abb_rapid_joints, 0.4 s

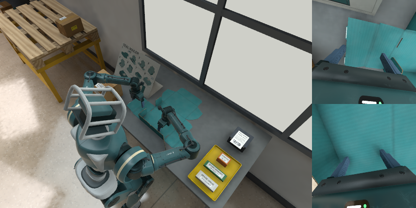R joints 83 28 -95 98 86 -75 -21, 450 -57 16, 0 14 -99, 100 0 0, 90. L joints 84 52 -91 103 88 -82 51, 455 224 37, -1 -7 -100, -1 -100 7, 103. Torso joints 302. Base. Camera -117 -547 1234, 43 43 -79, 70 -71 -1
T_ROB_R: MoveAbsJ [83.5,28.4,-95.3,97.6,86.0,-74.8,-20.8], vmax, fine, tool0;
T_ROB_R: g_MoveTo 90.4;
T_ROB_L: MoveAbsJ [83.7,51.6,-91.3,102.9,87.8,-82.0,50.9], vmax, fine, tool0;
T_ROB_L: g_MoveTo 103.0;
Set_torso [301.5];
Set_base [0.0,0.0,0.0];

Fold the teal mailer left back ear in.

T_ROB_R: MoveAbsJ [82.7,28.5,-96.0,97.9,84.5,-73.4,-20.5], vmax, fine, tool0;
T_ROB_L: MoveAbsJ [86.3,53.2,-87.2,103.2,97.5,-80.4,48.7], vmax, fine, tool0;
T_ROB_L: g_MoveTo 99.7;
Set_torso [299.6];
